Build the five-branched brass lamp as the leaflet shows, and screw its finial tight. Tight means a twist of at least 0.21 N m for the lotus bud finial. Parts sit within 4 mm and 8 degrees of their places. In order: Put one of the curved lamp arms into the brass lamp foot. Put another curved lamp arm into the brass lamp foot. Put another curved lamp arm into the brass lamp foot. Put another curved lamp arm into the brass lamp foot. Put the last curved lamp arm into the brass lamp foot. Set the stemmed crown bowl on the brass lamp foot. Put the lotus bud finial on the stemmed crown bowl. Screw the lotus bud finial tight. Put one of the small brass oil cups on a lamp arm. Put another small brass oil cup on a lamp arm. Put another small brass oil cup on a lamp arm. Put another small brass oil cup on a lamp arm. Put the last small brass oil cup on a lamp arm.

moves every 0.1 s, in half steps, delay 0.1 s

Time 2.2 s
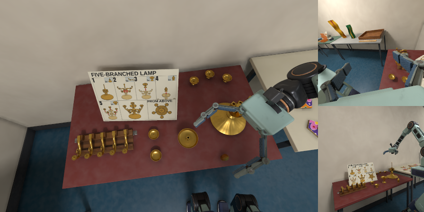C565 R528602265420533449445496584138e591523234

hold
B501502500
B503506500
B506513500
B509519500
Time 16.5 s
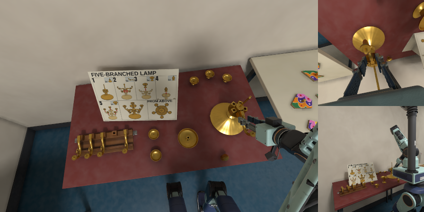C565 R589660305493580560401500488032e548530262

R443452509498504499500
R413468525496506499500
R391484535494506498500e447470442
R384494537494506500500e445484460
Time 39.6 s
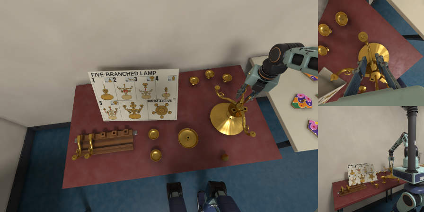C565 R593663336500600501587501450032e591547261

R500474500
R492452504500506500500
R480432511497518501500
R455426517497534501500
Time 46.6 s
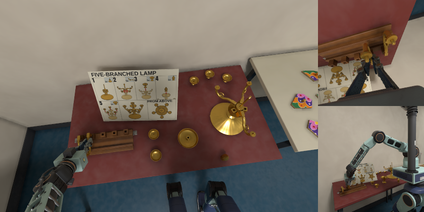C565 R403681288492575565401499488011e461565211

R546416529496490499500
R570418543494486498500
R593430552494480498500
R604442557492478498500
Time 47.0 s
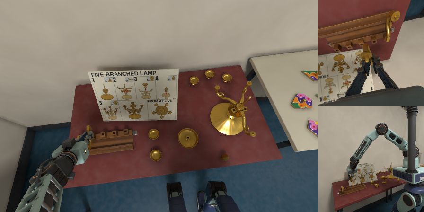C565 R412664293487577563402499481011e471548213

R611454555492478498500
R611462553494478498500
R616470551495476496500
R615474546495476496500
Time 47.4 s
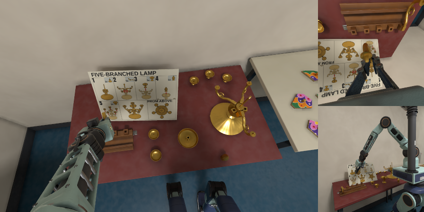C565 R435653306477579556407499464011e485532219

R622476544495476496500e575460542
R623478536495476496500e574466540
R624478526496478499500e570470532
R628478521498478499500
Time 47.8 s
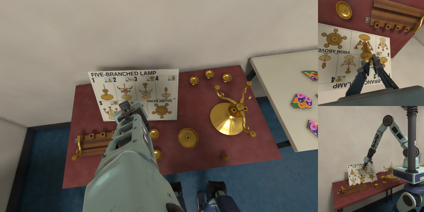C565 R461647316469582549415500447011e501524228

R628478513500478500500
R629480502501478498500
R628478494500478500500
R628476485500478500500
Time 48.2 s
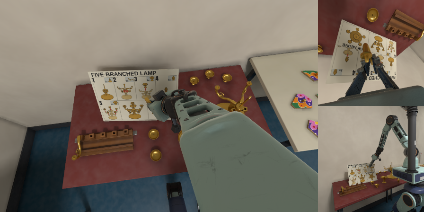C565 R488643319462582543425500434011e515518232

R626476478501480503500e550490507
R626478472503482503500e544494507
R623478467503482503500
R625480463503482503500
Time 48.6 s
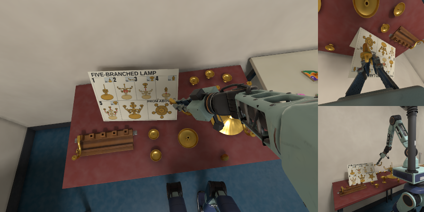C565 R516638315454580538437500423011e527516234

R624482465503482505500
R625484468503484505500
R628488471503484505500
R630492473503482505500
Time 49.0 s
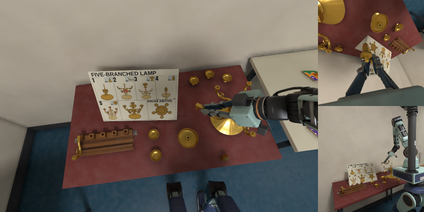C565 R543633307446577534447500415011e537517240

R629498483501482504500e557550587
R631502497501482503500e567560588
R629510511502482501500
R628518521500482500500
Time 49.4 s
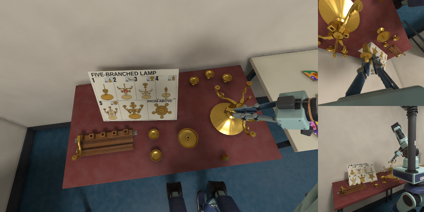C565 R571632303439575527459500409011e549527258

R620528533500482500500
R608538542501482498500
R586554552503484497500
R564568556503488497500
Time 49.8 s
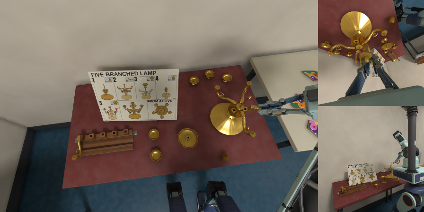C565 R599639311435575516475499403011e573550274

R530570545501492498500
R499558531
R486538519503500497500
R487520508
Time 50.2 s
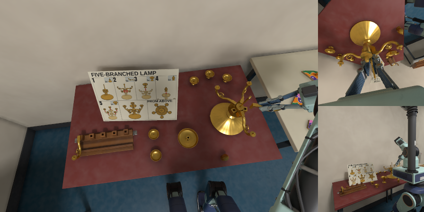C565 R604652319435575513481500402011e578561278

R494508505
hold
hold
hold
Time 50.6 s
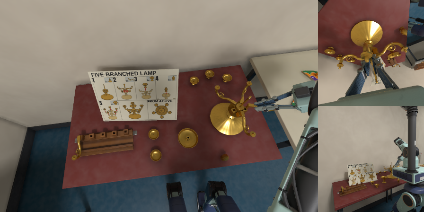C565 R603654320435575513481501402011e578561279

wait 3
R500504500
R501508503499500497500
R501512504
R499514502
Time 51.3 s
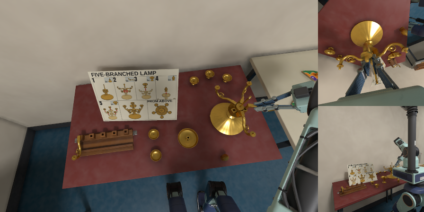C565 R603655320436575513481500402011e578562279

R500516500
R503518499
R503520499
R500520500
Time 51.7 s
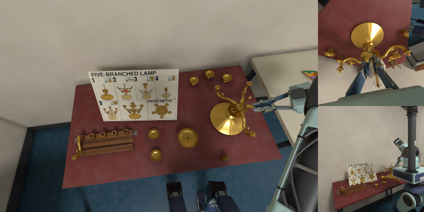C565 R603659320436576513481500402011e578564280

R500518500
R500512500
R500506500
hold
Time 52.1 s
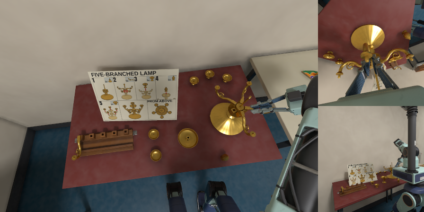C565 R603663320436576513481500402011e579566281

hold
R500500500500498500521
hold
R500500500500500500500
